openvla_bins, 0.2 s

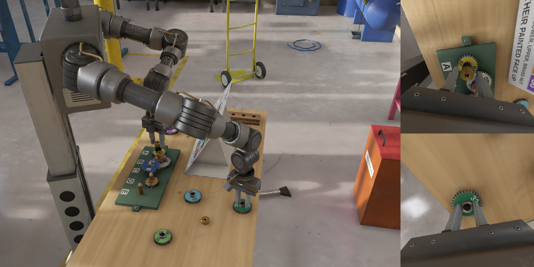R 155 251 1331, 3 82 56, -85 -28 45, 27. L -182 39 1561, 2 83 56, 85 28 -45, 39. Base. Camera 988, -2 -83 -56

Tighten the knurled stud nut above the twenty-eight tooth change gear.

128 128 128 128 128 128 1 128 128 128 126 58 80 90 128 128 128
